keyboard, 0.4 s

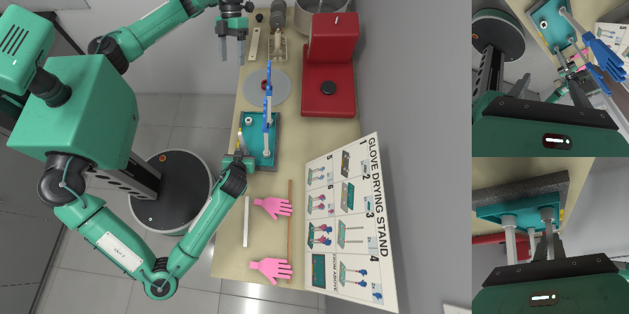R -83 844 397, 11 55 83, -99 1 13, 13. L -91 594 609, -9 83 -55, 68 -35 -64, 81. Base. Camera 1739, -12 91 40, 99 13 0

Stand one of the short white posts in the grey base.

R> d3 r18 s1 i2 l1 x13 L> d1 f1
